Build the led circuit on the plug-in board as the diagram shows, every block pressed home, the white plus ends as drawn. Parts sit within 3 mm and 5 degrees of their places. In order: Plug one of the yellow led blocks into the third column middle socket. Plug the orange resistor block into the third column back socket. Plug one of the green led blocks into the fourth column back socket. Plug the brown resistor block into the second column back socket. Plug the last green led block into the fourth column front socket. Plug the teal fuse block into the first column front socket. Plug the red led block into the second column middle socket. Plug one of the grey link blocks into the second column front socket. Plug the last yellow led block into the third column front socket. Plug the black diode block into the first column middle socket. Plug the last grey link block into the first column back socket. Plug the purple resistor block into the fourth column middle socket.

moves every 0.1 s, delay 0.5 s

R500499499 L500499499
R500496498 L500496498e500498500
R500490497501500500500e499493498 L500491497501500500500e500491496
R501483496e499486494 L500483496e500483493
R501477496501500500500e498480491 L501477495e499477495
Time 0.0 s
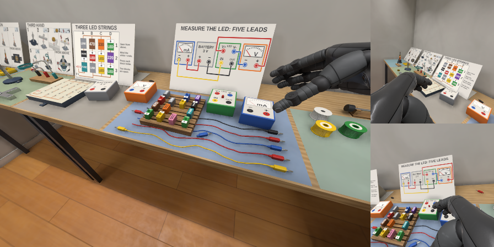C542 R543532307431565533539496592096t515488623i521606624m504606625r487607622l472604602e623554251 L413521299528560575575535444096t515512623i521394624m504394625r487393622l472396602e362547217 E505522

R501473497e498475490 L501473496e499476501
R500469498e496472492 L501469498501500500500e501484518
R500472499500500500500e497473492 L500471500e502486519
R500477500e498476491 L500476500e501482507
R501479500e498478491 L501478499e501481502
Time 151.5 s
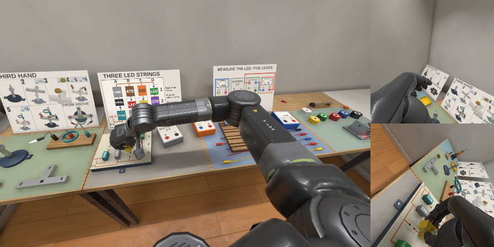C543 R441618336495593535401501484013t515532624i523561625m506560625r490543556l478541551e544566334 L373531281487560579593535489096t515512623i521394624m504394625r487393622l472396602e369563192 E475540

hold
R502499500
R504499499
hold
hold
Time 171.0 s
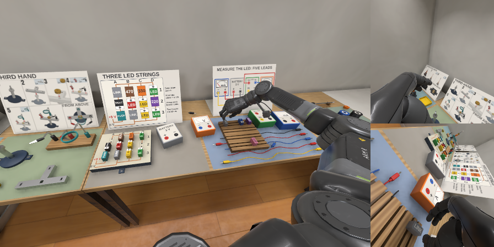C543 R561620391494593537401500485024t515527624i524566626m506566626r490540566l479539559e610566308 L372530281487560579593535489096t515512623i521394624m504394625r487393622l472396602e368563191 E475540

R500519499
R500517499
R500513500
R500508500t500504501i500494500m500494500
hold
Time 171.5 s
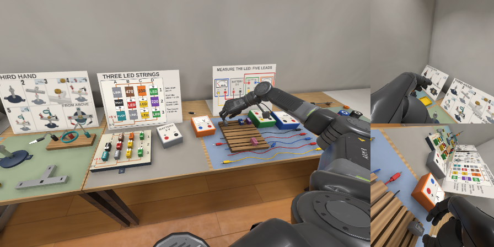C543 R561622391494593537401500485024t515527624i524566626m506566626r490540566l479539559e609567308 L372530281487560579593535489096t515512623i521394624m504394625r487393622l472396602e368563191 E475540

R499501499t500505500i500494500m500494500
Rt500506500i500494500m500494500
Rt500503499i499498499m500499499
Rt501512496i499495498m500496497r500500499l500500499
R500493500t502521493i498492497m499492496r500500497l500500497
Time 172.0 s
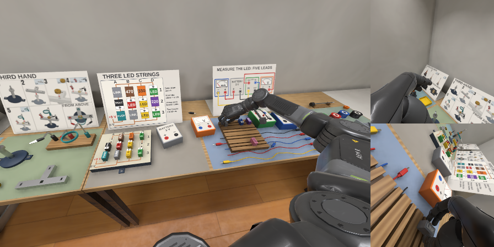C543 R561629391494593537401500485020t515529625i524563626m506563626r490540566l479539559e609569308 L372530281487560579593535489096t515512623i521394624m504394625r487393622l472396602e368563191 E475540

R500479500t503525491i498489496m499489495l501500497
R497464499t503523492i498488496r500500497
R492453498m499488495r500500497l501501498
R482456495l500500498
R471466493r500500497l500500498e499490503
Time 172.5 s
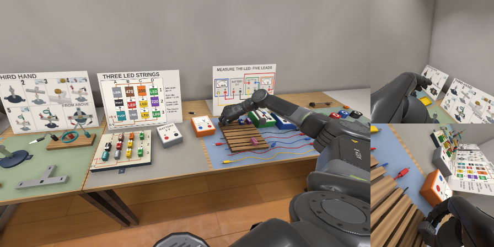C543 R561630391494593537401500485014t515531624i524560626m507560625r490540565l479539559e609569308 L372530281487560579593535489096t515512623i521394624m504394625r487393622l472396602e368563191 E475540

R457481490t502523491m500489495l500500498
R444491488500499500500r500501497l500501498
R434497485
R431499484
R429499484r499501499l500501499e477505520
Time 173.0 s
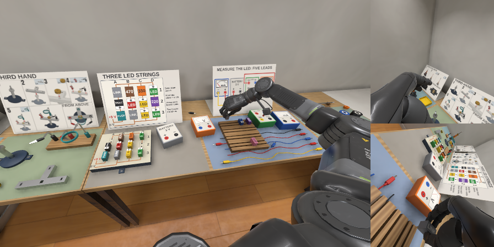C543 R557612390494593537401500485013t515532624i524560626m505559625r491540561l479539555e610564308 L372530281487560579593535489096t515512623i521394624m504394625r487393622l472396602e368563191 E475540

R429499483
R429499484
R430499484r500501499l500501499
R430499484
R430499483
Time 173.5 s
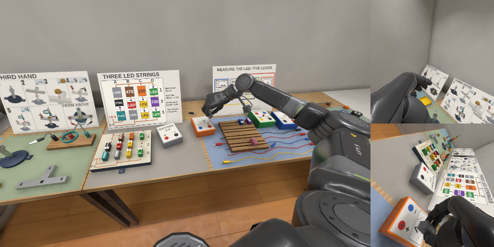C543 R528609383495593537401500485012t515532624i524560626m506560625r491541557l479540552e602566315 L372531281487560579593535489096t515512623i521394624m504394625r487393622l472396602e368563191 E475540

R430499483e450502521
R431499483e448500518
R430499484e444500515
R431499483e441501511
R430499483e438500507
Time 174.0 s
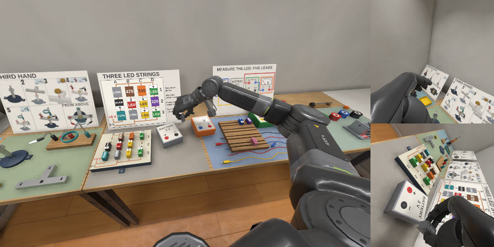C543 R492609375495593537401500485012t515532624i524560626m506560625r490542556l478542551e582570327 L372530281487560579593535489096t515512623i521394624m504394625r487393622l472396602e369563191 E475540

R431499483
R431498484
R431499484
R435501484
R442504486501499501500
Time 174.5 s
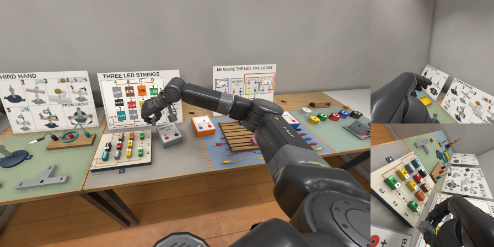C543 R457609367495593536401500485012t515532624i524560626m506560625r490542556l478542551e554570334 L372531281487560579593535489096t515512623i521394624m504394625r487393622l472396602e369563191 E475540

R456512489
R469523493e466506484
R484530496
R494530499
R500523500t502523492i497487495r500501500
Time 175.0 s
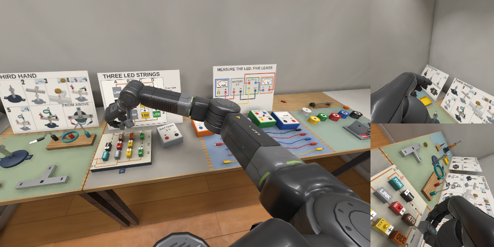C543 R424609359495593536401500484012t515532624i524560626m506560625r490542556l478542551e522569329 L373531281487560579593535489096t515512623i521394624m504394625r487393622l472396602e369563191 E475540

R501510500
hold
hold
hold
R502500500
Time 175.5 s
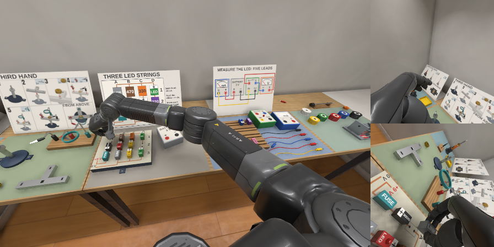C543 R412622357494593537401500484012t515532624i524560626m506560625r490542556l478542551e513574324 L373531281487560579593535489096t515512623i521394624m504394625r487393622l472396602e369563192 E475540

R502502500499500501500
R502504500
R502505500
R501507499
R501508499
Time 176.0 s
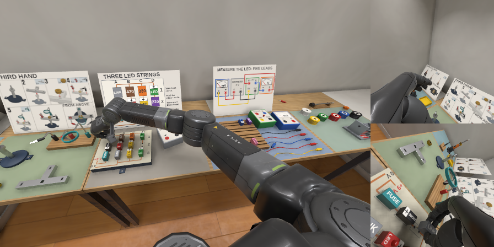C543 R412624357494593537401500484013t515532624i523559626m506559625r490543556l478542551e513575324 L373531281487560579593535489096t515512623i521394624m504394625r487393622l472396602e369563192 E475540

R502507500
hold
R502505500
hold
hold
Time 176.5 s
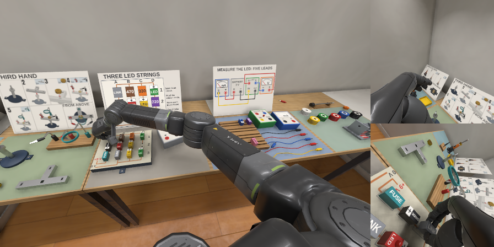C543 R411626357493593536401499484012t514532624i523559625m506559625r490543556l478542551e513577323 L373531281487560579593535489096t515512623i521394624m504394625r487393622l472396602e369563192 E475540

R502509500t506536483i498482492m499483491l500499501
R503513500t509549469i496474486m498475485
R503517500t509550468
R503517500i494474487m498475485l501500499
R504521500t509550467
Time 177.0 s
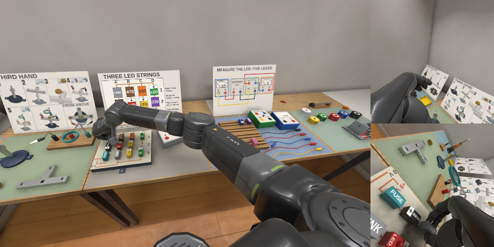C543 R411626357492593537401498484012t514532624i523559625m506559625r490543556l478542551e513577323 L373531281487560579593535489096t515512623i521394624m504394625r487393622l472396602e369563192 E475540

R504524500
hold
R503520500
hold
hold
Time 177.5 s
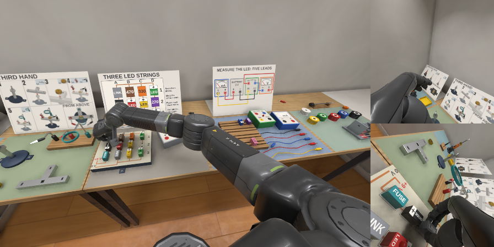C543 R411628357491592537401497484011t514533624i524559625m507559625r490543556l478541551e512578324 L373531282487560579593535489096t515512623i521394624m504394625r487393622l472396602e368563192 E475540

R502512500
R502506501t507540479i496480491m498481490
R501504501t502515495i498493497m499493497
Rt499500500i499500500m499500500
R502503498t498500499i498502500m499502500
R502500499t499500499i499502500m500502500
R502487500t500499500i499502500m500502500
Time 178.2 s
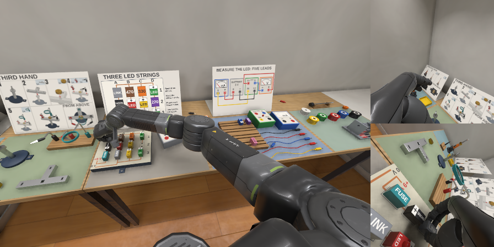C543 R411629357492592537401498484011t514533624i525558625m507559625r490543556l479541551e512579323 L372531282487560579593535489096t515512623i521394624m504394625r487393622l472396602e369563192 E475540

R503474500t500496500i499506500m499506500r500499501l500499501
R508462501t501495500i499507500m499507500r500500503l501498503e509480511
R516462502t501498500i499504500m499504500r500498506l500499505
R529470505r500499503l500499503
R541481508r500497504l500500502
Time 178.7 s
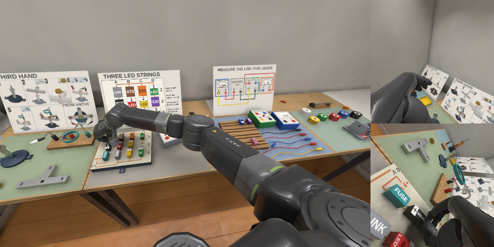C543 R412629357493593536401499484017t514529624i525561625m507561625r490543556l479541551e513578323 L373531281487560579593535489096t515512623i521394624m504394625r487393622l472396602e369563192 E475540

R555491512500500500500r500498503l500500503
R564497513501500500500r500499503e561501514
R569499514r500500502
R569499513501500500500l500500502
R569500513501500500500r500501501
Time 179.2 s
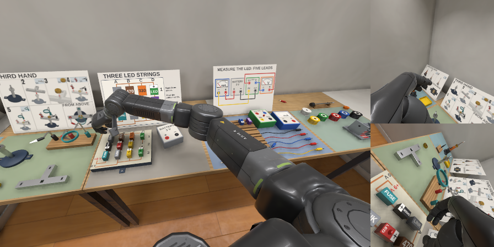C543 R419614358493593537401499484026t514526624i523567625m506567625r490541561l478539555e524571330 L373531281487560579593535489096t515512623i521394624m504394625r487393622l472396602e369563192 E475540

R570500514r500501501l501500501
R569500514501500500500e560497491
R569500514e558494487
R569500514501500499500
R569499515502501500500
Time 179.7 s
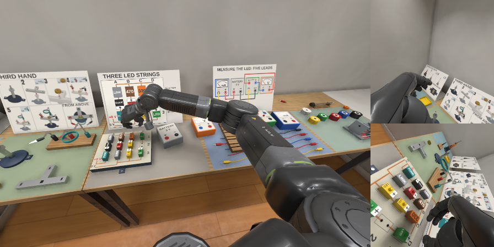C543 R450612365492592538401499484026t514526624i523567625m506567625r490540565l478539559e556572333 L373531281487560579593535489096t515512623i521394624m504394625r487393622l472396602e369563191 E475540

R569500514
R569500514
R569499514501500500500
R569499515502500500500
R569500515
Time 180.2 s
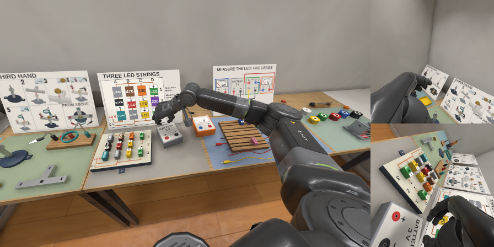C543 R484612372493591541401499484026t514526624i523567625m506567625r490540566l479540559e584570326 L372530281487560579593535489096t515512623i521394624m504394625r487393622l472396602e369563191 E475540

R568500514501501499500e529487475
R567500514501501499500
R569499514502500500500
R568500514502500500500
R568500514
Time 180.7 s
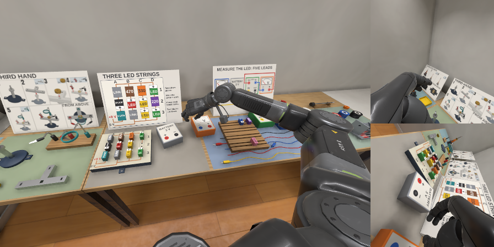C543 R518612379492590543401499484026t514526624i523567625m506567625r490540566l479540559e605567313 L372530281487560579593535489096t515512623i521394624m504394625r487393622l472396602e368563191 E475540

R567500515501500499500
R567500514502500500500
R567499514
R565500514
R557504512501500499500
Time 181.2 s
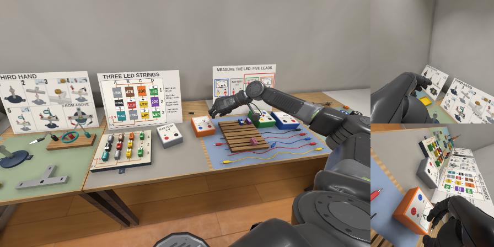C543 R552613387493589546401499485026t514526624i523567625m506567625r490540566l479540559e614562303 L372531281487560579593535489096t515512623i521394624m504394625r487393622l472396602e368563191 E475540

R546509510
R531516507e491506511
R518519504
R507513502
hold
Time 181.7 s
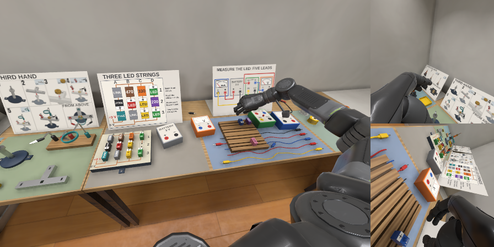C543 R585613394492588547401499485026t514526624i523567625m506567625r490540566l479540559e614563303 L372531281487560579593535489096t515512623i521394624m504394625r487393622l472396602e368563191 E475540

R499500500
hold
hold
hold
hold
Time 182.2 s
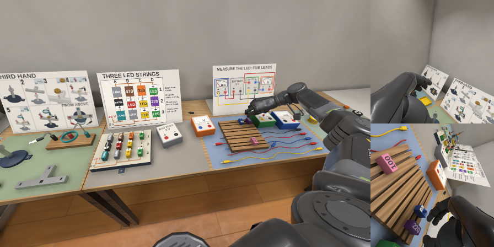C543 R597620396493587548401500485026t514526624i523567625m506567625r490540566l479540559e611565306 L372530281487560579593535489096t515512623i521394624m504394625r487393622l472396602e368563191 E475540

R498499500
hold
R498499500
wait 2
R501506499
R502513499500499500500
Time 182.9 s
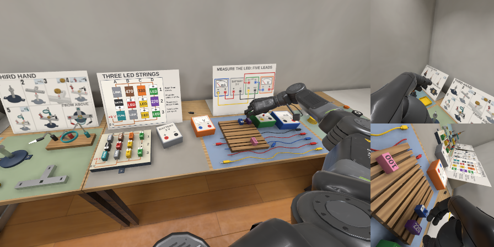C543 R596620396493587548401500485026t514526624i523567625m506567625r490540566l479540559e611565306 L372530281487560579593535489096t515512623i521394624m504394625r487393622l472396602e368563191 E475540

R502519499
R500519500
R499515500
R499510500t501502500i500498500m500498500
R500505500t501504500i500496500m500496500
hold
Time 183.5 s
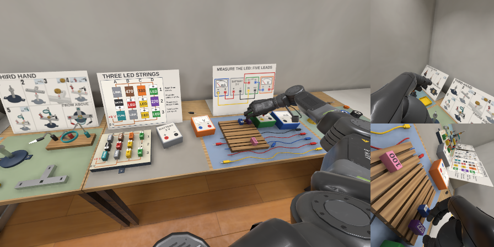C543 R597624396492587548401500484026t514526624i523567625m506567625r490540566l479540559e610567307 L372530281487560579593535489096t515512623i521394624m504394625r487393622l472396602e368563191 E475540

R499500499t500503500i500496500m500496500
R499500499t500503500i500496500m500496500
Ri500496500m500496500
R500496500t500499500i500501500m500501500
R500485500t501508498i499497499m500498499r500500499l500500499
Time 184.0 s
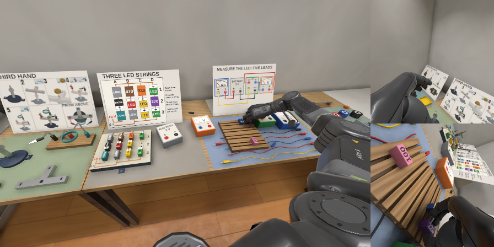C543 R597629396492587548401500485019t515529624i523563625m506564625r490540566l479540559e609569308 L372530281487560579593535489096t515512623i521394624m504394625r487393622l472396602e368563191 E475540

R498472500t502517495i499493498m500494497r500500497l500500497
R494459498t502521492i499489496m500490495
R488453496t502519493r500500497l501500497
R476459492t501519493i498488496m499489496r500500497
R465472489l500500498
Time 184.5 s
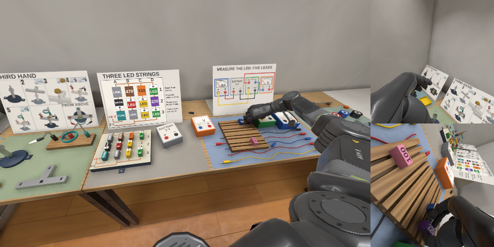C543 R597628396493587548401500484016t515531624i523561625m506562625r490540566l479540559e609568307 L372530281487560579593535489096t515512623i521394624m504394625r487393622l472396602e368563191 E475540

R451486484t502520493r499500497l500500498
R440495481l500500498
R432499479r500501497l500501498
R430499478
R429499478
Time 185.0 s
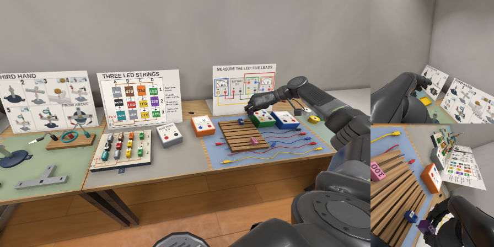C543 R589610394493587548401500485013t515533624i524560625m506560625r491540561l479540555e615561302 L372530281487560579593535489096t515512623i521394624m504394625r487393622l472396602e368563192 E475540

R430499478r499501499l500501499e494502509
R430499478
R430498478
R429500478r500501499l500500499
R429499478
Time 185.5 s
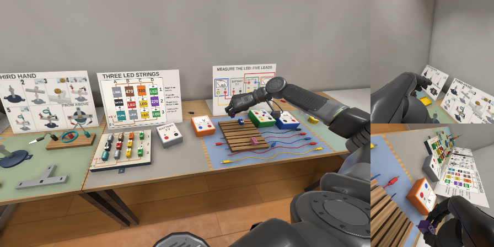C543 R557609384493587548401501485013t515532624i524560625m506560625r490541557l479541552e617560299 L372530281487560579593535489096t515512623i521394624m504394625r487393622l472396602e368563192 E475540

R431499479
R431499478e466511530
R432499479e461510531
R431499478
R431500478
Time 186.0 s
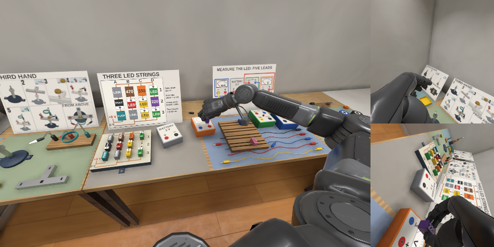C543 R522609373493587548401500484013t515532624i524560625m506560625r490542556l478542551e609565309 L372530281487560579593535489096t515512623i521394624m504394625r487393622l472396602e368563191 E475540

R431499478
R431499478
R433499479
R439502480e443507513
R448507483e451506508
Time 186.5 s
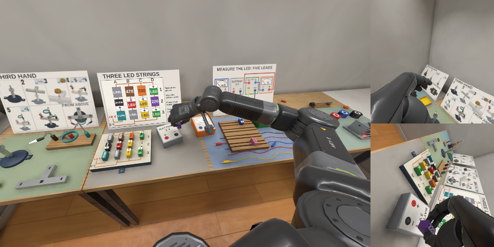C543 R488609362493587548401500484013t515532624i524560625m506560625r490542556l478541551e589571324 L372530281487560579593535489096t515512623i521394624m504394625r487393622l472396602e369563191 E475540

R463518487
R476528492500499501500
R489532496
R497527498
R501517499
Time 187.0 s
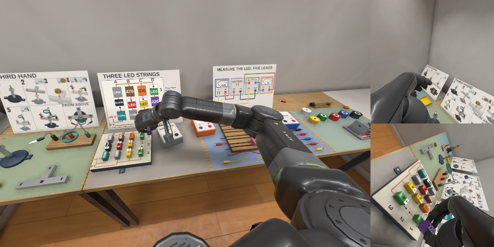C543 R457610353493588548401500485013t515532624i524560625m506560625r490542556l478541551e561576332 L372531281487560579593535489096t515512623i521394624m504394625r487393622l472396602e369563191 E475540

hold
hold
hold
hold
hold
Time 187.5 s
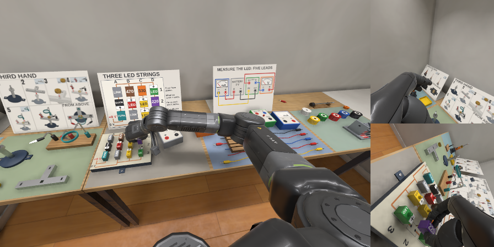C543 R450623350492588548401500484013t515532624i524560625m506560625r490542556l478541551e555583330 L373531281487560579593535489096t515512623i521394624m504394625r487393622l472396602e369563191 E475540

hold
R503499500
hold
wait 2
R502499500500499501500
R503500500
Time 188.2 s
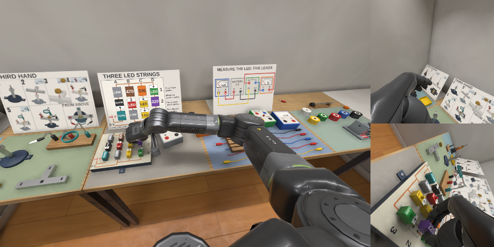C543 R450623350492588548401500484013t515532624i524560625m506560625r490542556l478541551e555583330 L373531281487560579593535489096t515512623i521394624m504394625r487393622l472396602e369563191 E475540

R503503500499499501500
R502506500
R501509500
R501509500
R502507500
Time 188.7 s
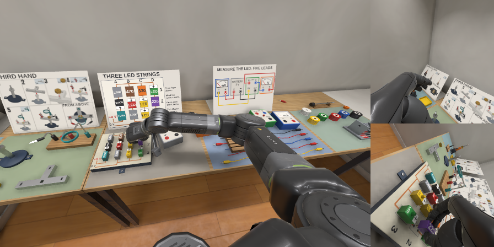C543 R451624350491587548401499483013t515532624i524560625m506560625r490542556l478541551e556583330 L373531281487560579593535489096t515512623i521394624m504394625r487393622l472396602e369563191 E475540

R502505500500500500500
hold
hold
R502508500t503525490i498486495m500488494
R503512500t505540479i496478490m499480489r500500501l501500501
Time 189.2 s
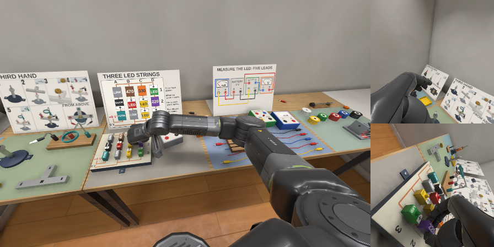C543 R450626351490588547402498482013t515532624i524560625m506560625r490542556l478541551e557584330 L372531281487560579593535489096t515512623i521394624m504394625r487393622l472396602e369563192 E475540

R503515500t507547471i495474487m499476486r500501500
R504517500t508548470i495473486m497475486
R504520499l500500499
R504522500t509548469i495474487
R504519499
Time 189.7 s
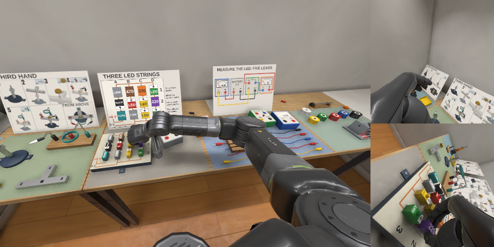C543 R450627351489587547402498482012t515533623i524559625m507560624r490542556l478541551e557585330 L373531281487560579593535489096t515512623i521394624m504394625r487393622l472396602e369563192 E475540

hold
hold
R503512500
R502506501t507539480i497480491m499481490
R501504501t502514495i499493497m500493497
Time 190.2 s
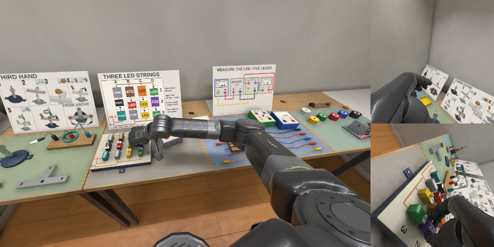C543 R450629351488587548402496482011t513533623i523559625m506559624r490543556l478541551e557587330 L372530281487560579593535489096t515512623i521394624m504394625r487393622l472396602e368563192 E475540

R502504501t500499500i500501500m502500500
R502503501m503501500
R502500501t500499500i500502500m501502500
R502491501t500499500i500502500m500502500
R502481501t501495500i500505500m500505500r500499501l500499501
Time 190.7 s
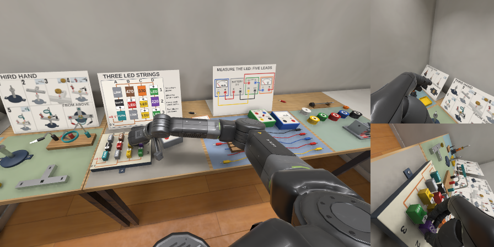C543 R450629350489587547402497482012t513532623i523559625m503559625r490543556l478541551e557586329 L372531281487560579593535489096t515512623i521394624m504394625r487393622l472396602e369563192 E475540

R501469501i500506500m500506500r500500503
R501461501i500504500m500504500r500498506l501498505
R500458502t501494500i500507500m500507500r500499503l501499504e498477508
R500459505t501489500i500512500m500511500r500497504l501499506e497476507
R500465508t501489500i500510500m500510500r500498504
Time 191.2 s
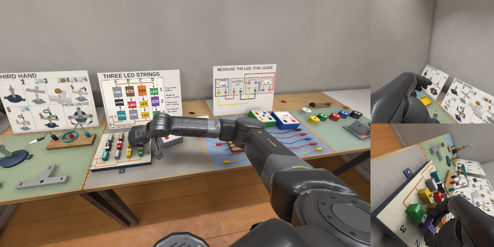C543 R451627350490588547402498482020t513529624i523564625m506564625r490543556l478541551e557585329 L373531281487560579593535489096t515512623i521394624m504394625r487393622l472396602e369563191 E475540

R500471510l500500503
R500478511t500497500r500500502
R500482511t500499501r500501501l500500501
R501487511r500501501
R501491509
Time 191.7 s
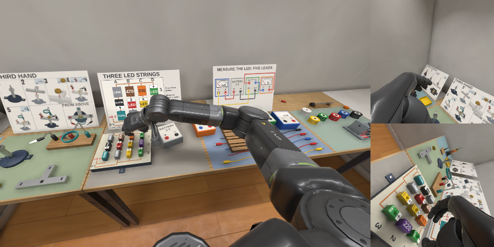C543 R451608353490588547402498482046t515517624i523578625m506577625r490540563l479539558e556575333 L372531281487560579593535489096t515512623i521394624m504394625r487393622l472396602e369563191 E475540

R501495506
hold
hold
hold
hold
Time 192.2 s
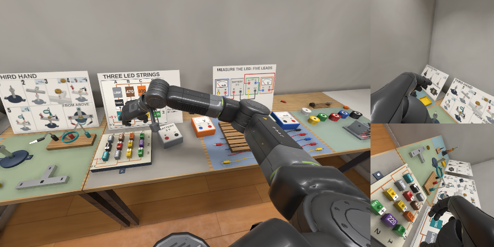C543 R450600358490588547402498482050t515514625i523579625m506579625r490540566l478539560e554571334 L372531281487560579593535489096t515512623i521394624m504394625r487393622l472396602e369563191 E475540

hold
hold
hold
hold
hold
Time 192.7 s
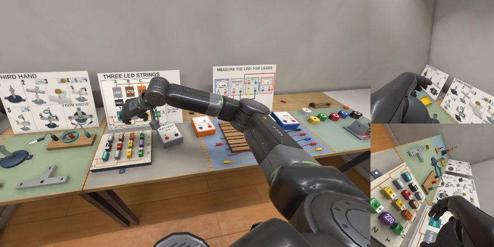C543 R450600359490588547402498482050t515514625i523579625m506579625r490540566l478539560e554571334 L372531281487560579593535489096t515512623i521394624m504394625r487393622l472396602e369563191 E475540

hold
hold
hold
hold
hold
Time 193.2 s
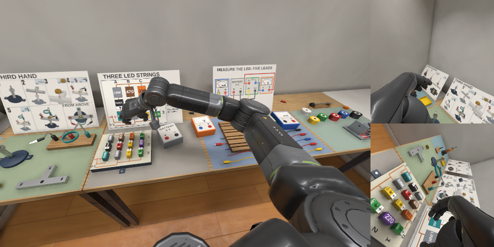C543 R450600359490588547402498482050t515514625i523579625m506579625r490540566l478539560e554571334 L372531281487560579593535489096t515512623i521394624m504394625r487393622l472396602e369563191 E475540

done
